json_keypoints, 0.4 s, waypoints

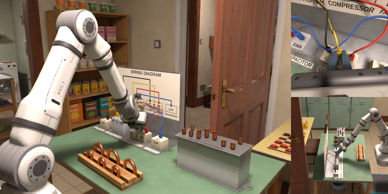R 639 195 890, 66 32 -68, 43 -90 0, 11. Base. Camera -118 -631 1296, 67 70 -23, 72 -69 -1
{"arm": {"points": [559.8, 157.2, 971.8, 632.4, 209.3, 890.3, 646.0, 181.2, 890.4]}, "base": [0.0, 0.0, 0.000]}

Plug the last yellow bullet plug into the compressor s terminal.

{"arm": {"points": [562.1, 158.6, 955.7, 636.6, 205.5, 873.5, 645.4, 187.4, 873.6]}, "base": [-0.1, 0.0, 0.000]}
